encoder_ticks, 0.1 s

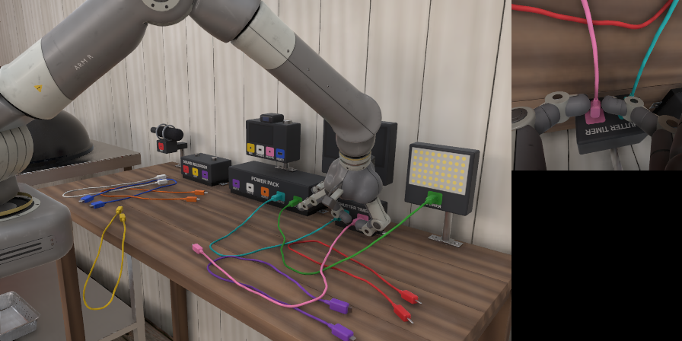R joints 49 46 18 84 1 48 -147, 668 -326 36, 37 19 -91, 0 98 20, 13, tips 0 -20 157, 30 121 160, 0 16 160, -30 127 155. Torso joints 718. Base. Camera -116 -783 392, 70 67 -25, 69 -72 0
2608,2571,2258,3003,2059,2599,370,13,0,-20,157,30,121,160,0,16,160,-30,127,155,718,0,0,2048

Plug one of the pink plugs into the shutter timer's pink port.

2605,2571,2256,3003,2056,2596,373,14,0,-20,157,30,124,157,0,18,160,-30,126,156,718,0,0,2048
